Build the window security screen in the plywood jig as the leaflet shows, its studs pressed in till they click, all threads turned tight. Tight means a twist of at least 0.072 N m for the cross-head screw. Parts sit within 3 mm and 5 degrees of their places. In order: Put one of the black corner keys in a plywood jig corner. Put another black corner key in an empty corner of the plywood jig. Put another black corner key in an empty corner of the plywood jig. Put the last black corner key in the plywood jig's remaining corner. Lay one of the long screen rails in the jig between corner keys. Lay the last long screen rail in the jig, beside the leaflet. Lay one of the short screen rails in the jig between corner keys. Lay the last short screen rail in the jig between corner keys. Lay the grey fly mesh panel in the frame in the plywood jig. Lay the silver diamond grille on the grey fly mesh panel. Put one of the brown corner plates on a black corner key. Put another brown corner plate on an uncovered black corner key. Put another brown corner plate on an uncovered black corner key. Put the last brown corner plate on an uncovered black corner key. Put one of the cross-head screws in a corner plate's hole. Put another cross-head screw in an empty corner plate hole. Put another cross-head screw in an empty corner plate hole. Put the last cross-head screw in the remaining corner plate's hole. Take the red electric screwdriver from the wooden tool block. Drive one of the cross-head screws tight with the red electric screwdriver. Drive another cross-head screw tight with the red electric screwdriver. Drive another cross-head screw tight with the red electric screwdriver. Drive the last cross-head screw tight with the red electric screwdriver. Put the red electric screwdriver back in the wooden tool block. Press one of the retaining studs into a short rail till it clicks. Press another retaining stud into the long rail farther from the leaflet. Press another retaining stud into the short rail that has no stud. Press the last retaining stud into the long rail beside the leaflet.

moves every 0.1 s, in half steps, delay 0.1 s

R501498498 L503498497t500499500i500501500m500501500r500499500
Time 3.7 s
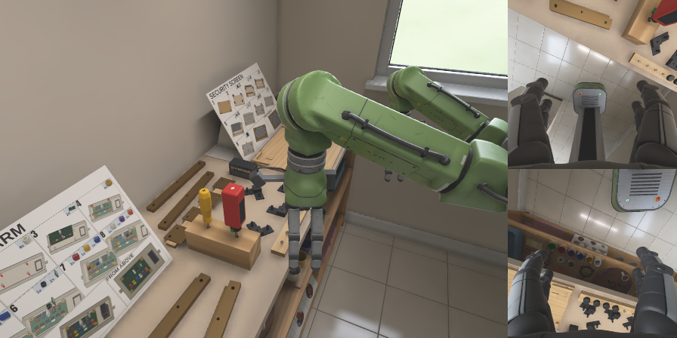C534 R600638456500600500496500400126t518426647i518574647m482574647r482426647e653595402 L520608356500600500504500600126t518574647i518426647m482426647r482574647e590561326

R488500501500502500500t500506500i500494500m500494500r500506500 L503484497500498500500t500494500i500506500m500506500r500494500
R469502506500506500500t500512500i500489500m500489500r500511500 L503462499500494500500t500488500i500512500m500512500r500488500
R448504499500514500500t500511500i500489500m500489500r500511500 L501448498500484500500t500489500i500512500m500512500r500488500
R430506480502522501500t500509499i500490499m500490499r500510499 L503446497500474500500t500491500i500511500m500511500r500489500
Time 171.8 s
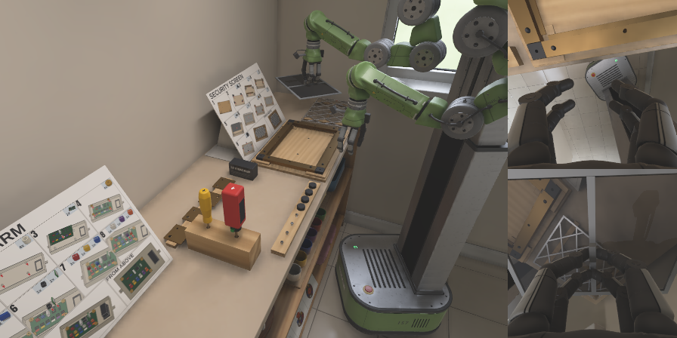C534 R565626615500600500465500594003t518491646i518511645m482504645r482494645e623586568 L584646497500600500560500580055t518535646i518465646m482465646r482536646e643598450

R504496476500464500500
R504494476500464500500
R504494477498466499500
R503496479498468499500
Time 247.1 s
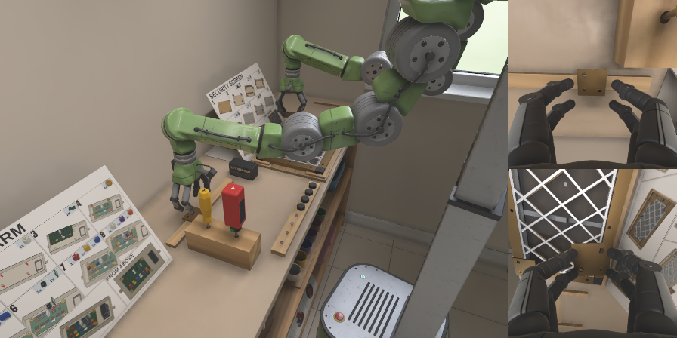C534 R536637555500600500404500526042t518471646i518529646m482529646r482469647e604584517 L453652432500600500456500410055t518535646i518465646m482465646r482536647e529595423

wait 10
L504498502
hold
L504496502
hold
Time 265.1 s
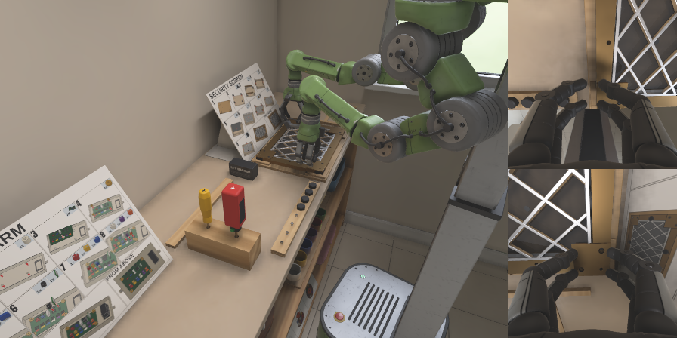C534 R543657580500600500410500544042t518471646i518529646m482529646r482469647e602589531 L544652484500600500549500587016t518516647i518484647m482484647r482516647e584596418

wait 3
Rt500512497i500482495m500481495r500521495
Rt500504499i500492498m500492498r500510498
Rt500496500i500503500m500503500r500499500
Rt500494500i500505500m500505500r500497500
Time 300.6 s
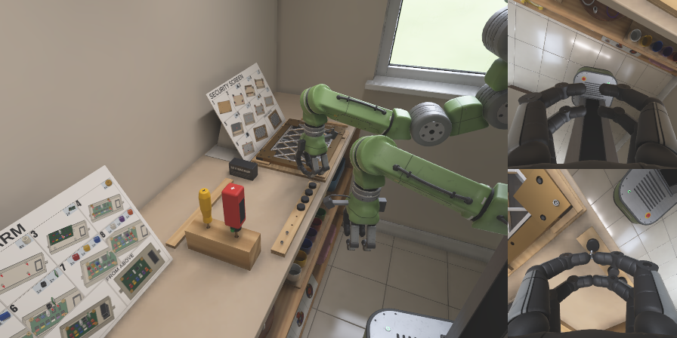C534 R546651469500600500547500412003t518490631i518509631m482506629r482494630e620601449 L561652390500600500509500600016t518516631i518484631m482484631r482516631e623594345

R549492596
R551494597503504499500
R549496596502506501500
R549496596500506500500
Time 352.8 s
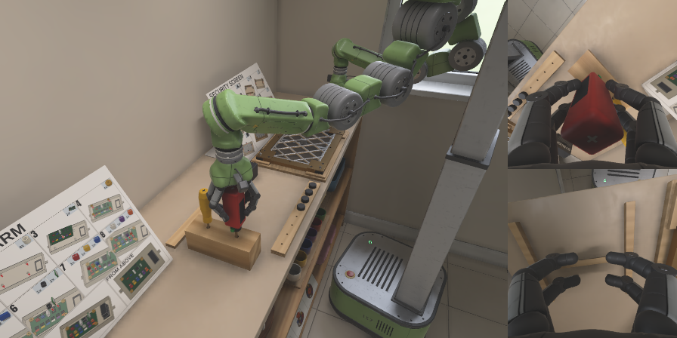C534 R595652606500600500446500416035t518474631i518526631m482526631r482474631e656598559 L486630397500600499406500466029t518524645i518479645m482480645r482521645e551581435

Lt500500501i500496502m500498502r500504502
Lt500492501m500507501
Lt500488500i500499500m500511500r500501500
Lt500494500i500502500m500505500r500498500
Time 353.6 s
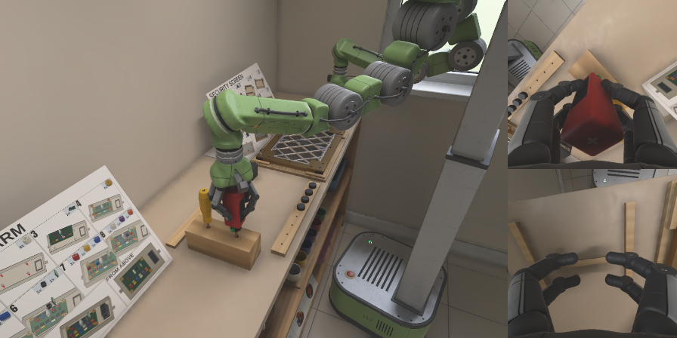C534 R595652606500600500446500416035t518474631i518526631m482526631r482474631e656598559 L486630397500600499406500466021t519518645i518482645m482483645r482518645e551581436

Lt499485494i500521492m500523490r500479492
Lt499485494
hold
Li500521491r500479491
hold
L504494502
L504492502
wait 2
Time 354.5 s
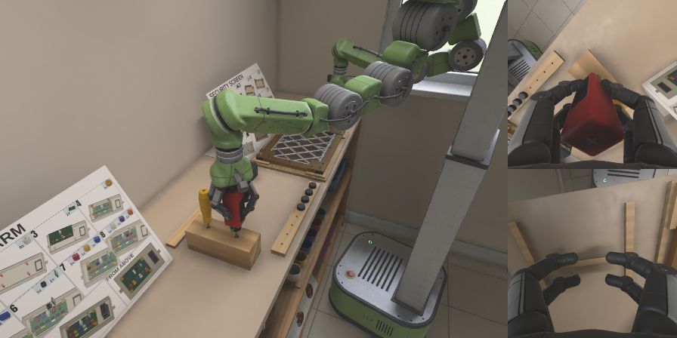C534 R595652606500600500446500416035t518474631i518526631m482526631r482474631e656598559 L486629397500600499406500466021t519519646i518481645m482482645r482518645e551581436

hold
L504482500
L504466500
L504452502
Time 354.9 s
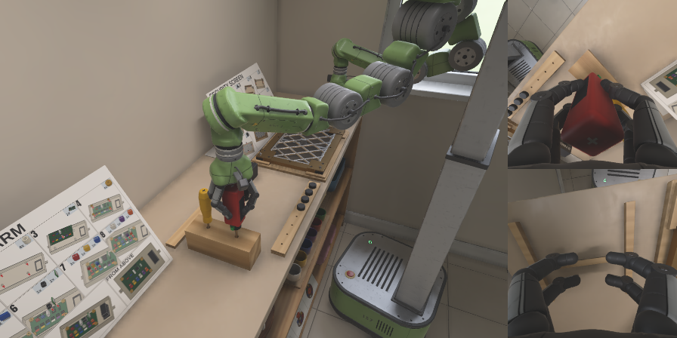C534 R595652606500600500446500416035t518474631i518526631m482526631r482474631e656598559 L486625397500600499406500466021t519519646i518481645m482482645r482518645e551580435

L504442502t499482492i501525489m501527487r501475489
L504432502t499480490i501528486m501530484r501472486
L503430503t499477489i501531484m501533482r501468484
L506440516500504500500i501531484m501533482
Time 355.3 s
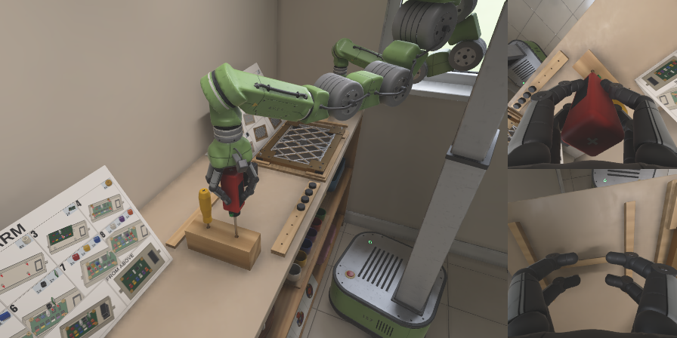C534 R595652606500600500446500416035t518474631i518526631m482526631r482474631e656598559 L486613397500600499406500466021t519518645i518482645m482483645r482518645e550572435

L509452533500508500500i501531484m501533482r501469484
L513468554500510500500i501531484m501533482r501469484
L516480571500514500500
L520490588501518498500
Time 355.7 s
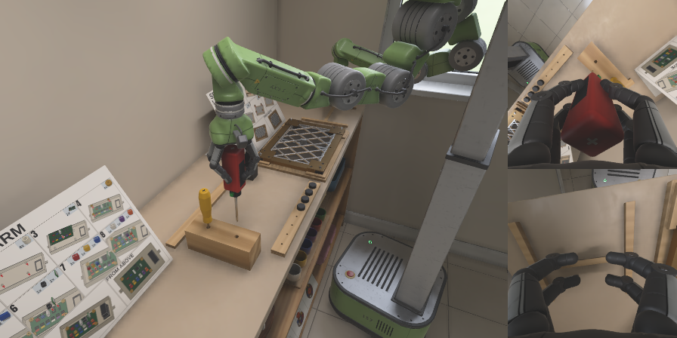C534 R595652606500600500446500416035t518474631i518526631m482526631r482474631e656598559 L488607407499600499404499473020t519518645i518482645m482483645r482518645e553570441

L519492599501520498500
L519494605501522498500
L520494608501522498500
L517496609501522498500
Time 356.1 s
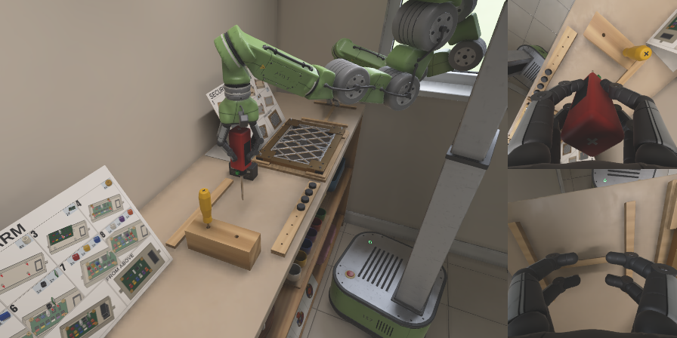C534 R595652606500600500446500416035t518474631i518526631m482526631r482474631e656598559 L491605432499600498400499490020t519518645i518482645m482483645r482518645e560571453

L512498611501524498500
Re499502502 L507500611503524497500e518482548
Re499504502 L505500610503522499500e513482543
L505500610503522499500
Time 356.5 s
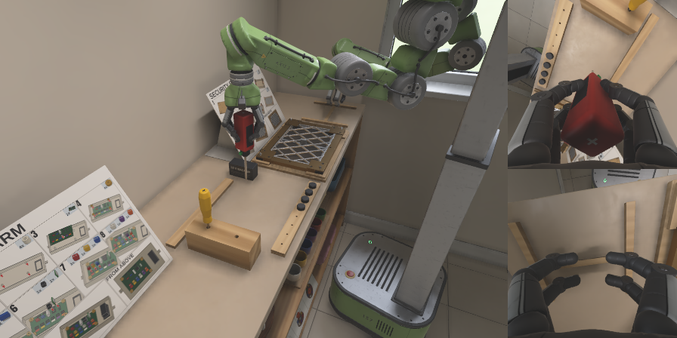C534 R595652606500600500446500416035t518474631i518526631m482526631r482474631e656599559 L492606453500600499400500505020t519518645i518482645m482483645r482518645e565569464

L507502611501522498500
L513502609500522500500i501531484m501533482r501469483
L517504609502520501500i501531484m501533482r501469483
L520504608502520501500i501531484m501533482r501469483
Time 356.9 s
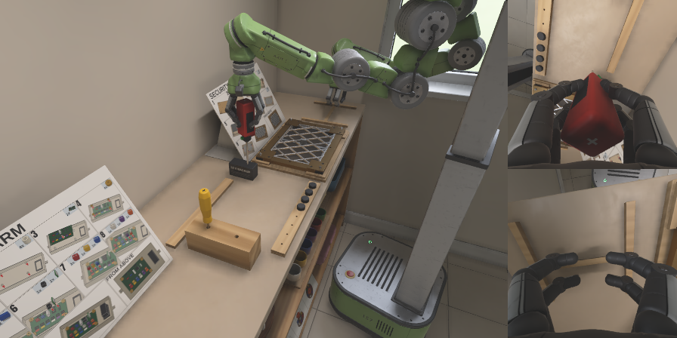C534 R595652606500600500446500416035t518474631i518526631m482526631r482474631e656599559 L494607477500600499402500521020t519518645i518482645m482483645r482518645e567570473

L521504604503520499500i501531484m501533482r501469484
L527506602503520499500i501531484m501533482r501469484
L533510598502520501500i501531484m501533482r501469484
L538514585500520500500i501531484m501533482r501469484
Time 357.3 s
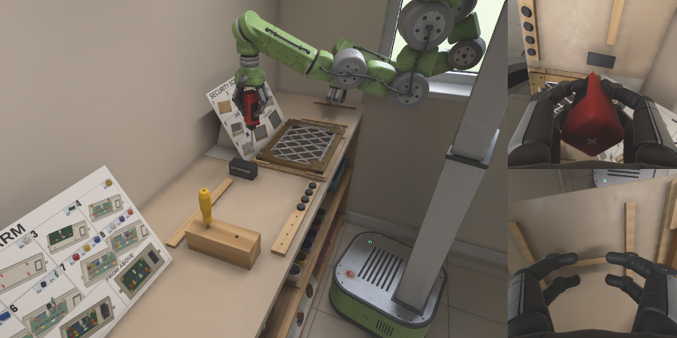C534 R595652606500600500446500416035t518474631i518526631m482526631r482474631e656599559 L499609499500600500407500536020t519518645i518482645m482483645r482518645e569572481

L541518569500516500500i502531484m502533482r501469483
L530522544502510501500i502531484m502533482r502469483
L517524521i502531484m502533482r502469483
L506514505503502499500i502531484m502533482r502469484
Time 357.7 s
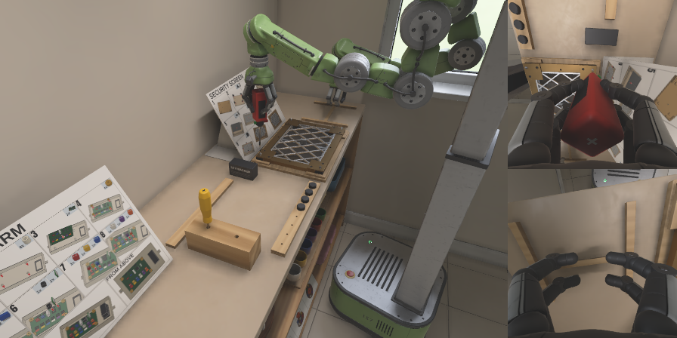C534 R596652606500600500446500416035t518474631i518526631m482526631r482474631e656599559 L505615510500600499410500544020t519518645i518482645m482483645r482518645e573577484

Li502531484m502533482r502469484
Li502531484m502533482r502469483
Li502531484m502533482r502469483
Li502531484m502533482r502469483
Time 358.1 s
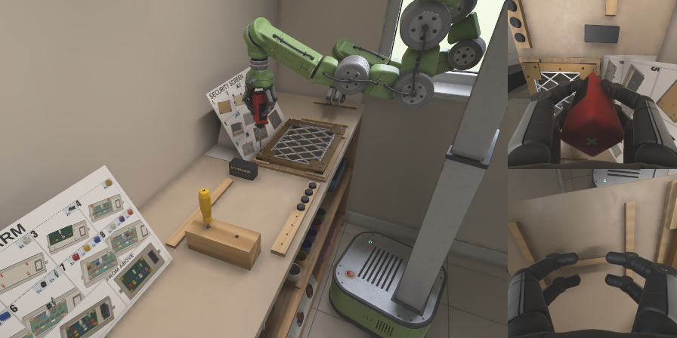C534 R595652606500600500446500416035t518474631i518526631m482526631r482474631e656599559 L504615510500600500410500544020t519518645i518482645m482483645r482518645e573578484

Li502531484m502533482r502469483
Li502531484m502533482r502469483
Lt498478489i502531484m502533482r502469483
Li502531484m502533482r502469483
Li502531484m502533482r502469483
Li502531484m502533482r502469484
Li502531484m502533482r502469484
Li502531484m502533482r502469484
Li502531484m502533482r502469484
Li502531484m502533482r502469484
Li502531484m502533482r502469484
L503498499i502531484m502533482r502469484
Li502531484m502533482r502469484
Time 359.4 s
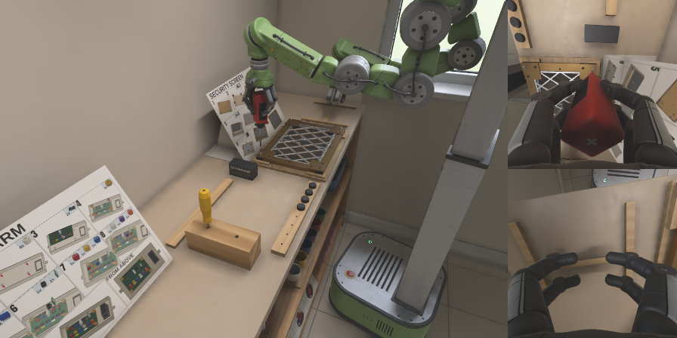C534 R595652606500600500446500416035t518474631i518526631m482526631r482474631e656599559 L504615510500600500410500544020t519518645i518482645m482483645r482518645e573578484

L503498499i502531484m502533483r502469484
Li502531484m502533483r502469484
Li502531484m502533482r502469484
Lt499478490i502531484m502533482r502469484
L503502499i502531484m502533482r502469484
L502514501i502531484m502533482r502469484
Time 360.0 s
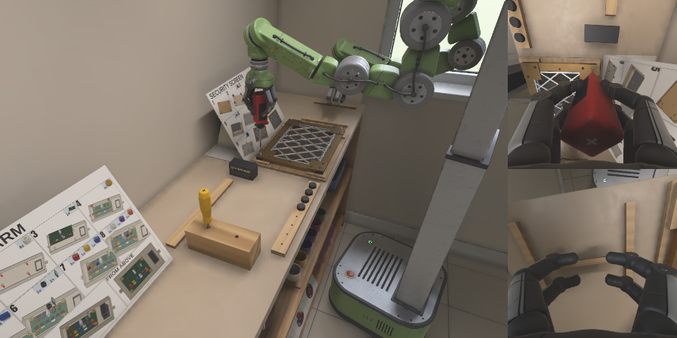C534 R595652606500600500446500416035t518474631i518526631m482526631r482474631e656599559 L504616510500600500410500544020t519518645i518482645m482483645r482518645e573578484

L502520501i502531484m502533482r502469484
L504516500i502531483m502533482r502469483
L504510500i502531483m502533482r502469483
L503506499i502531484m502533482r502469483
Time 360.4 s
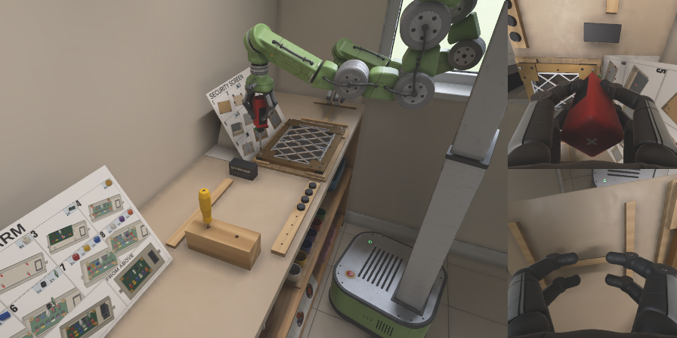C534 R595652606500600500446500416035t518474631i518526631m482526631r482474631e656599559 L504620510500600500410500544020t519518645i518482645m482483645r482518645e573581484

L503502499i502531484m502533482r502469483
L503502499i502531484m502533482r502469483
L503504499i502531484m502533482r502469483
L503506499i502531484m502533482r502469483
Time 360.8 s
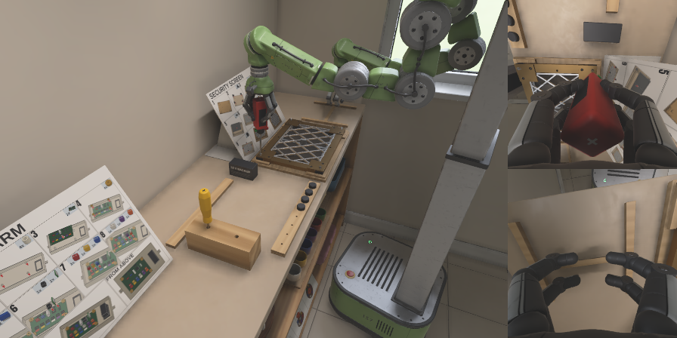C534 R596652606500600500446500416035t518474631i518526631m482526631r482474631e656599559 L504621510500600500410500544020t519518645i518482645m482483645r482518645e573582484

L503508499i502531484m502533482r502469483
L503512499i502531484m502533482r502469483
L503514499498500499500i502531484m502533482r502469483
L503516499i502531484m502533482r502469483
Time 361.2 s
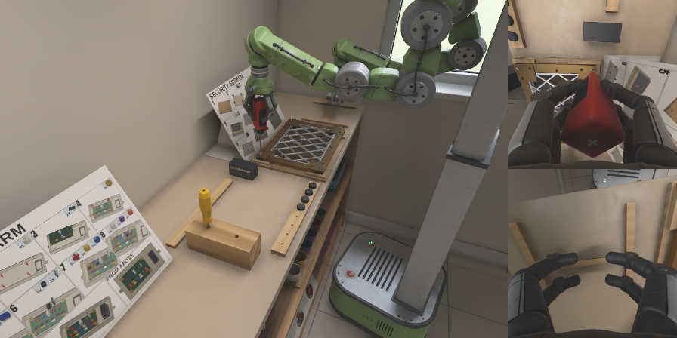C534 R596652606500600500446500416035t518474631i518526631m482526631r482474631e656599559 L504622510499600500410499544020t519518645i518482644m482483645r482518644e573583484

Li502531484m503533482r502469483
Li503531484m503532483r502469484
Li503531485m503532483r503469484
Li503531485m503532483r503469484
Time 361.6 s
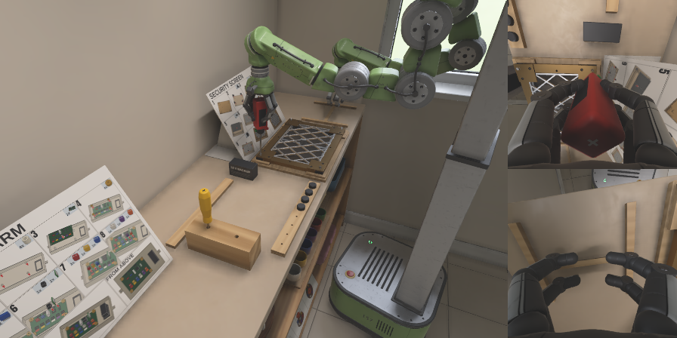C534 R596652606500600500446500416035t518474631i518526631m482526631r482474631e656599559 L504622511499600500410500544020t519518645i518482644m482483645r482518644e573583484

Li503531485m503532483r503469484
Li503531485m503532483r503469484
Li503531485m503532483r503469484
L502516496i503531484m503532482r503469483
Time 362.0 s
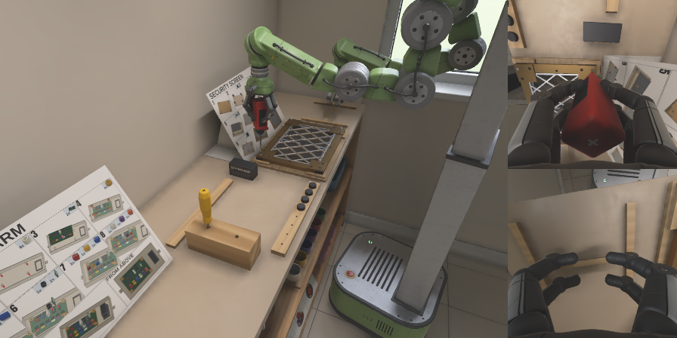C534 R596652606500600500446500416035t518474631i518526631m482526631r482474631e656599559 L504622511500600500410500544020t519518645i518482644m482483645r482518644e573583484

Li503531484m503532482r503469483
L503514497i503531484m503532483r503469484
Li503531484m503532483r503469483
hold
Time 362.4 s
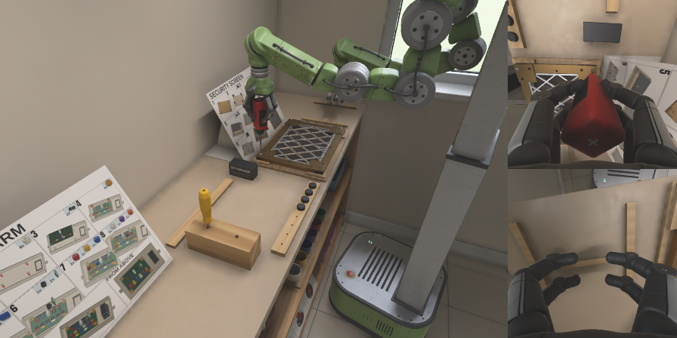C534 R596652606500600500446500416035t518474631i518526631m482526631r482474631e656599559 L504622510500600500410500544020t519518645i518482644m482483645r482518644e573583484

hold
L503514497
hold
hold
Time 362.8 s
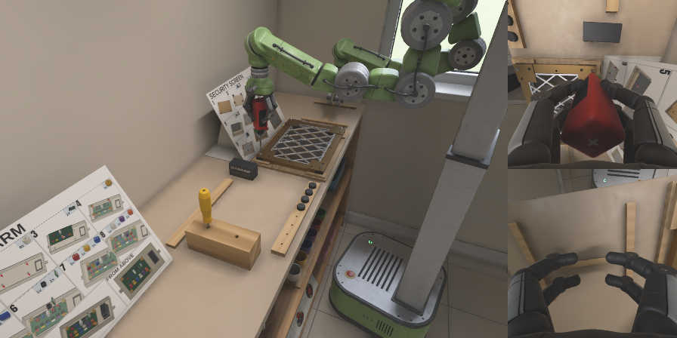C534 R596652606500600500446500416035t518474631i518526631m482526631r482474631e656599559 L504622510500600500410500544020t519518645i518482644m482483645r482518644e573583484

hold
hold
hold
L503514499
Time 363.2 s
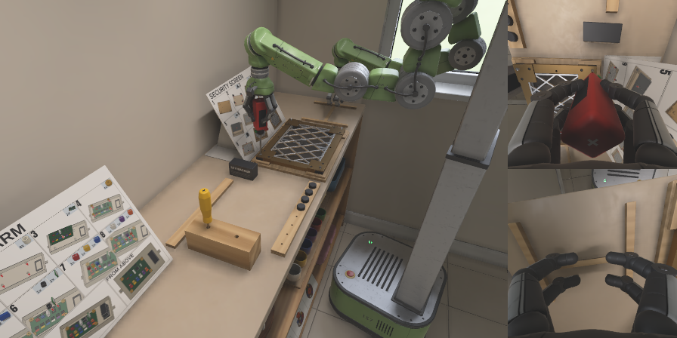C534 R596652606500600500446500416035t518474631i518526631m482526631r482474631e656599559 L504622510500600500410500544020t519518645i518482644m482483645r482518644e573583484

hold
hold
hold
hold
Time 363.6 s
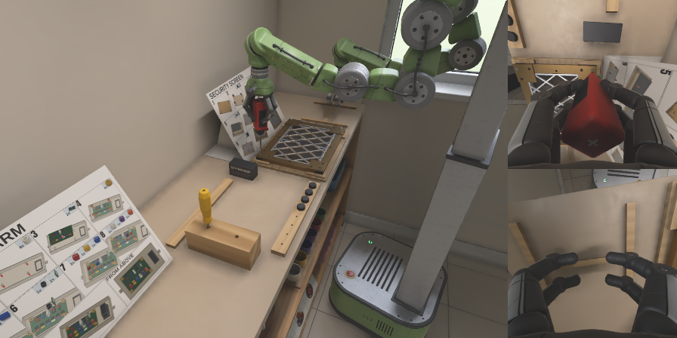C534 R596652606500600500446500416035t518474631i518526631m482526631r482474631e656599559 L504623511500600500410500544020t519518645i518482644m482483645r482518644e573583484

hold
hold
L503512497
hold
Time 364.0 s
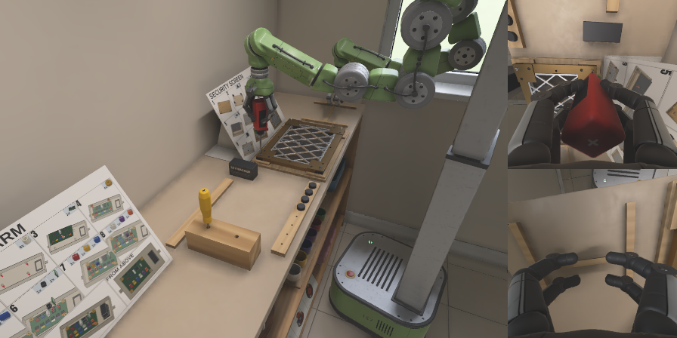C534 R596652606500600500446500416035t518474631i518526631m482526631r482474631e656599559 L504623511500600500410500544020t519518645i518482644m482483645r482518644e573583484

hold
hold
hold
hold
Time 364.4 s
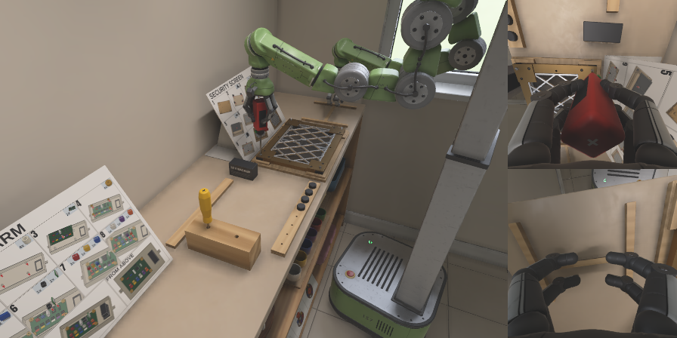C534 R596652606500600500446500416035t518474631i518526631m482526631r482474631e656599559 L504623510500600500410500543020t519518645i518482644m482483645r482518644e573583484

hold
hold
L501514498
Lt498479490i500533483r500468484
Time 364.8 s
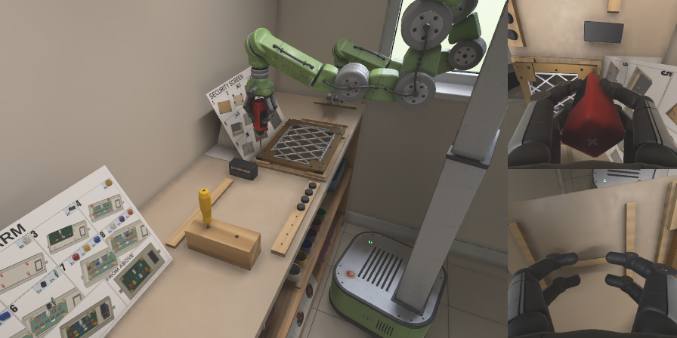C534 R596652606500600500446500416035t518474631i518526631m482526631r482474631e656599559 L504623510500600500409500542020t520517645i518481644m482484645r482518644e573583484

hold
hold
L502512496500490500500
L503512497500476500500
L503512499500472500500
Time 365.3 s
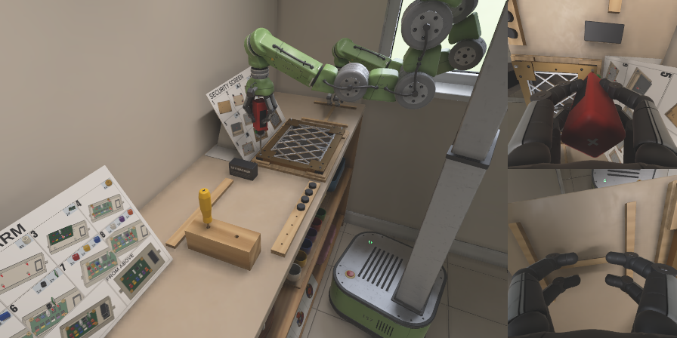C534 R596652606500600500446500416035t518474631i518526631m482526631r482474631e656599559 L504623510500600500407499536020t520517645i518481644m482483645r482518644e573584484

L503512499498474499500
L503512497499482497500
L502510496
L501506498
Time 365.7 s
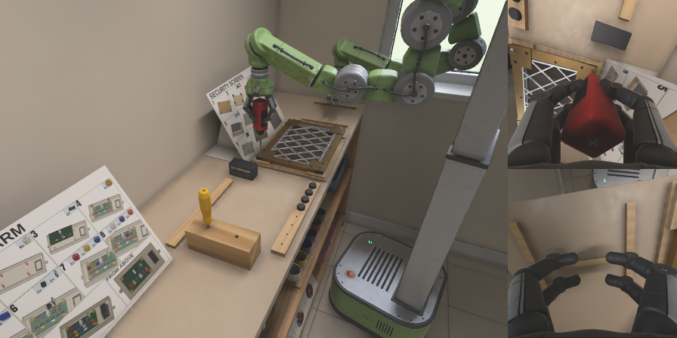C534 R596652606500600500446500416035t518474631i518526631m482526631r482474631e656599559 L504623511500600500402500520020t520517645i518482644m482483645r482518644e572584484

L503498499500500500500
L503490497
L503482497
L503474499
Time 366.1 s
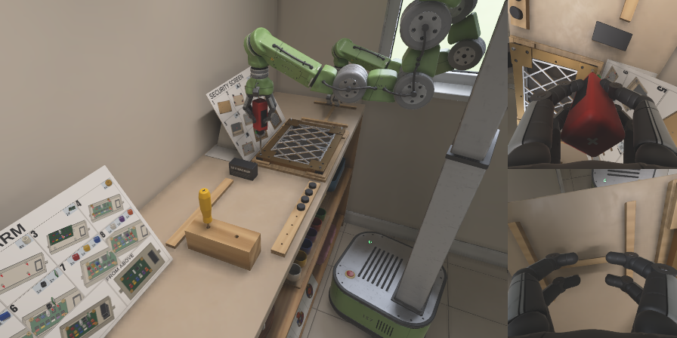C534 R595652606500600500446500416035t518474631i518526631m482526631r482474631e656599559 L504622510500600500402500520020t520518645i518482644m482483645r482518644e573583484

L504472500
L504476500
L503482499
hold
